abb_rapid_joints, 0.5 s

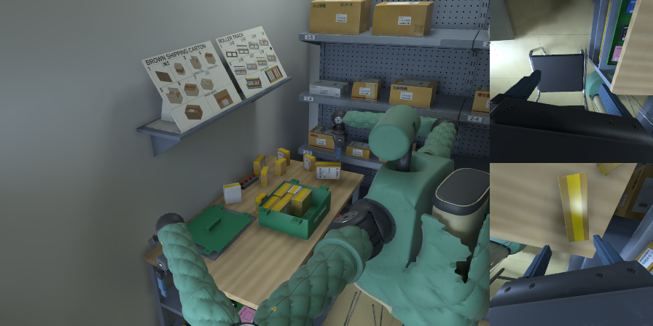R joints 79 83 -78 105 89 -90 -17, 660 -620 163, 1 1 -100, 63 -77 0, 80. L joints 59 103 -58 126 97 -88 24, 474 605 223, 0 0 -100, 0 -100 0, 110. Torso joints 631. Base. Camera -370 1120 1103, 64 -63 -44, -72 -69 -5
T_ROB_R: MoveAbsJ [78.7,82.5,-78.2,104.7,89.0,-90.1,-17.2], vmax, fine, tool0;
T_ROB_R: g_MoveTo 80.3;
T_ROB_L: MoveAbsJ [59.4,103.5,-57.5,125.8,97.0,-88.0,24.2], vmax, fine, tool0;
T_ROB_L: g_MoveTo 110.0;
Set_torso [630.6];
Set_base [0.0,0.0,0.0];

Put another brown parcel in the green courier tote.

T_ROB_R: MoveAbsJ [78.5,82.6,-77.8,102.7,88.5,-90.6,-15.7], vmax, fine, tool0;
